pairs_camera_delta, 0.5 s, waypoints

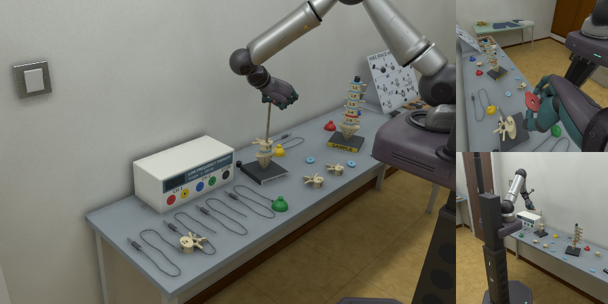R 165 -157 1419, 4 50 87, 99 9 -10, 21, tips 17 22 106, 17 71 108, 6 45 66, -10 42 59, -21 41 53. Base. Camera 817, 4 -89 -46

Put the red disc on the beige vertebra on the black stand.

position x=-24 y=-16 z=+21 rotation rx=+0.3 ry=+2.5 rz=+1.5 grip=-3 thumb thumb_x=+1 thumb_y=+1 thumb_z=+0 index index_x=+1 index_y=-4 index_z=-1 middle middle_x=+0 middle_y=+0 middle_z=+0 ring ring_x=+0 ring_y=+0 ring_z=+0 little little_x=-1 little_y=+0 little_z=+0
